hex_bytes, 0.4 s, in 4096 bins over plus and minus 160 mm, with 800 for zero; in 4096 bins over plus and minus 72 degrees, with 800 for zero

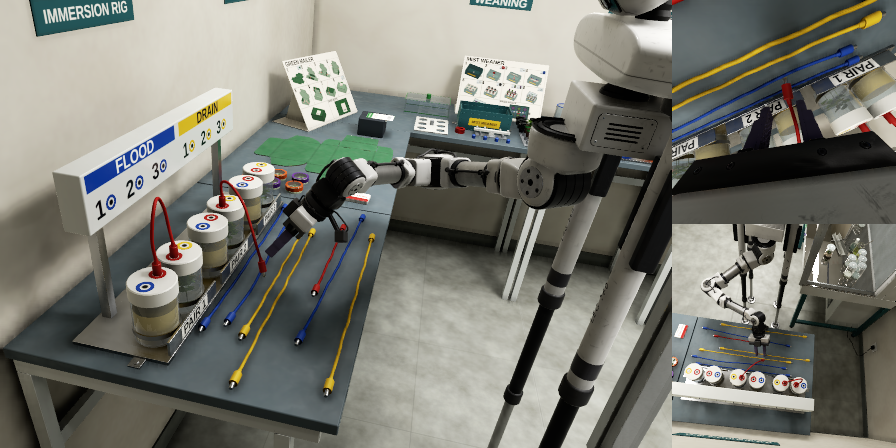R -86 573 918, -62 78 -6, -21 -23 -95, 34. Camera 668, 4 48 88, 100 -8 0

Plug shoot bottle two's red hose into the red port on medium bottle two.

80580383280580780DAFB
